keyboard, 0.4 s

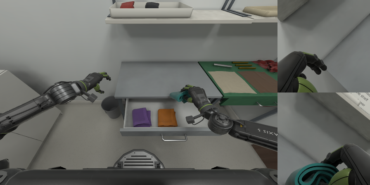R 263 417 344, -10 72 68, -10 -69 72, 8, tips 16 37 122, 23 60 125, 6 60 124, -10 43 56, -22 42 51. L -199 392 387, 17 88 44, -33 47 -82, 70, tips 15 -5 124, 24 -89 125, 6 -90 125, -10 -41 66, -21 -39 60. Base. Head 0 50. Camera 1280, 0 76 64, 100 0 0

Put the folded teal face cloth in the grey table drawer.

R> d34 f8 s2 k1 x8
